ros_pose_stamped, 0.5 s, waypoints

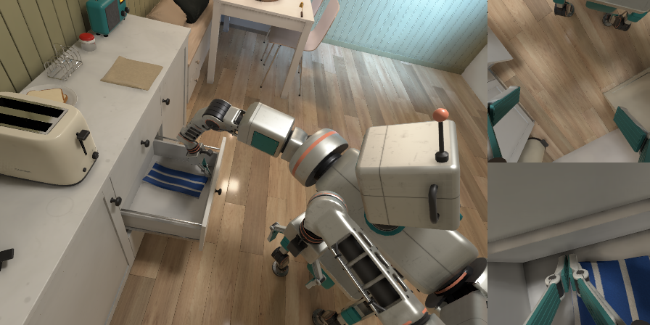R 298 -718 394, -29 34 -89, 75 66 0, 2. L 489 -79 835, 0 0 -100, 0 100 0, 144. Camera 878 -5 1572, -51 -43 -75, -77 61 17
right_pose: {position: {x: 0.2982, y: -0.7181, z: 0.3936}, orientation: {x: -0.400, y: -0.887, z: -0.095, w: 0.209}}
right_gripper: {position: 0.0016}
left_pose: {position: {x: 0.4888, y: -0.0794, z: 0.8352}, orientation: {x: 0.000, y: -1.000, z: 0.000, w: 0.001}}
left_gripper: {position: 0.1440}

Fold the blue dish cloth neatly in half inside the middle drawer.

right_pose: {position: {x: 0.2951, y: -0.7185, z: 0.3716}, orientation: {x: -0.397, y: -0.889, z: -0.092, w: 0.207}}
right_gripper: {position: 0.0218}
left_pose: {position: {x: 0.4884, y: -0.0795, z: 0.8360}, orientation: {x: 0.000, y: -1.000, z: 0.001, w: 0.002}}
